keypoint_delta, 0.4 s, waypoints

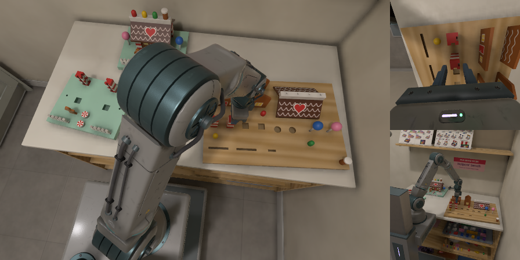R 142 685 303, 0 100 0, 4 0 100, 38. Base. Camera 797, 0 94 34, 100 0 0

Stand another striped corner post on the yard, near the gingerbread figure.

R500542499501500501501499501 B500500500
